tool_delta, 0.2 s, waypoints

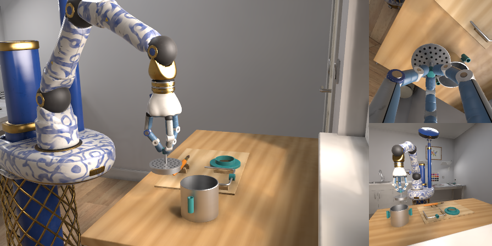R -59 320 963, -1 100 1, 99 1 -16, 10, tips 0 -12 146, 11 7 146, -12 7 146. Base. Camera 496, -1 26 97, 100 2 0

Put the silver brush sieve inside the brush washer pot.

R491540499500500508490t500511495i488493493m512493493
